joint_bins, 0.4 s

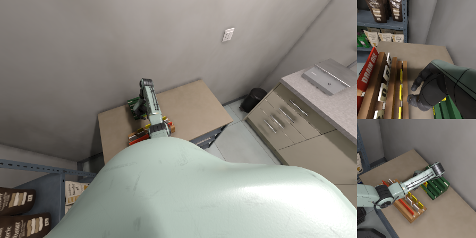R joints 0 34 64 27 -109 -59, 599 79 108, -43 -16 -89, 25 92 -29, 2, tips 24 31 149, 27 60 147, 7 43 87, -12 40 81. Torso joints 786. Camera 93 -20 889, 46 -15 -87, -31 -95 0

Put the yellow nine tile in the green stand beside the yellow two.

138 107 164 139 137 181 4 128 128 128 128 128 128 128 128 128 128 128 128 128
